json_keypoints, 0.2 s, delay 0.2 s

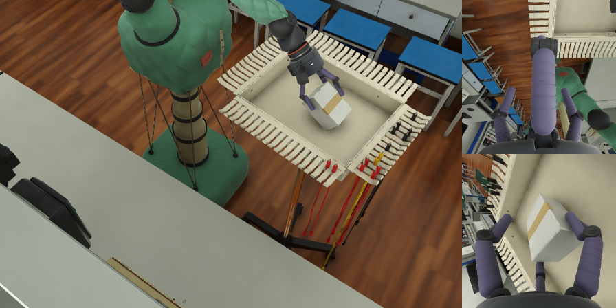R 676 -123 412, 72 -5 -69, -41 -84 -36, 92. L 482 108 625, 0 0 -100, 33 -94 0, 102. Camera 911 -945 1312, -32 46 -82, 82 57 0
{"right": {"points": [589.3, -116.7, 494.9, 699.2, -76.4, 432.7, 653.1, -170.1, 391.8]}, "left": {"points": [482.1, 108.6, 745.4, 502.5, 50.7, 625.6, 462.0, 165.8, 625.2]}}

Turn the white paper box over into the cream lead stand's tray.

{"right": {"points": [567.4, -113.7, 467.8, 673.7, -75.8, 400.3, 627.9, -165.7, 363.3]}, "left": {"points": [482.9, 108.6, 745.1, 503.4, 50.8, 625.2, 462.9, 165.9, 624.9]}}
